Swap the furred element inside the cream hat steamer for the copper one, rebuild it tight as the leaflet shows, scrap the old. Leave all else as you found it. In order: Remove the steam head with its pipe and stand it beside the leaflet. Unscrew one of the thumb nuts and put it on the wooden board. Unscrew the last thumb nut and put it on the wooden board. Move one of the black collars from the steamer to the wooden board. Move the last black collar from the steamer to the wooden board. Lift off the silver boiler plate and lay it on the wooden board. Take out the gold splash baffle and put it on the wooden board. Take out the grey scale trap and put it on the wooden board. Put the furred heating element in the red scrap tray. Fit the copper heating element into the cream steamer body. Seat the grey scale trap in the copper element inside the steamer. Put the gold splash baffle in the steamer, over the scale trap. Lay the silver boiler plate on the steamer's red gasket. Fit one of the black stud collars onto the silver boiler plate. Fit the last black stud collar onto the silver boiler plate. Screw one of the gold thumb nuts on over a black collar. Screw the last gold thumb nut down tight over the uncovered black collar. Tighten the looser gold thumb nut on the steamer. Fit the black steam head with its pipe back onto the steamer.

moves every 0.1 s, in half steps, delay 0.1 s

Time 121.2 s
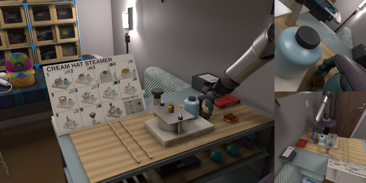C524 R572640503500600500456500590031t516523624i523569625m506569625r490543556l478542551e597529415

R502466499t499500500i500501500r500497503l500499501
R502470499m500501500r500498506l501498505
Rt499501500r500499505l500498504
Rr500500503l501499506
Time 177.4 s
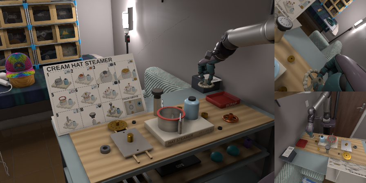C524 R576604516511599509444498583004t515534624i516560625m506545563r489543556l478542550e603525407

R597546585502508499500
R594554582503510501500
R590562577503512501500
R574570566500512500500
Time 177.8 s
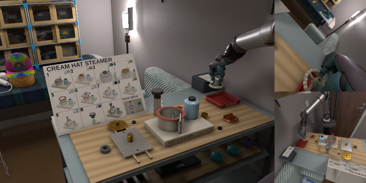C524 R593612530511599508448499585004t515534624i516560625m506545563r489543556l478542550e603530421

R560572553500510500500
R538566534500508500500
R524554516502508499500
R509532507
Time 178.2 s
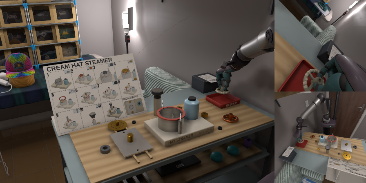C524 R604624540512599507454499589004t515534624i516560625m506545563r489543556l478542550e606536433

R504514500
hold
hold
hold
